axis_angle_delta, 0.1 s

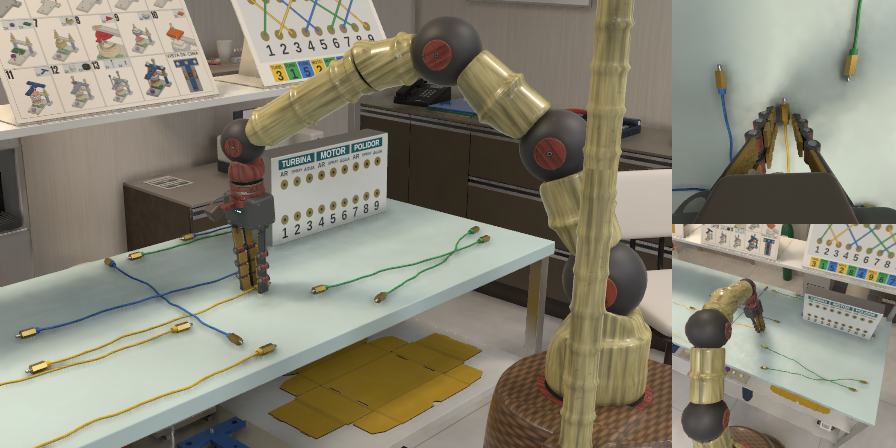R 657 158 841, 1 -9 -100, -100 6 -2, 24. Base. Camera -499 1280 1467, 62 -73 -30, -76 -65 0

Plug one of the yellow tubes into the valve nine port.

position: -0.2 0.0 -0.6; rotation: -0.53 0.85 0.02 0.7; gripper: 0.0
base: 0.0 0.0 0.0
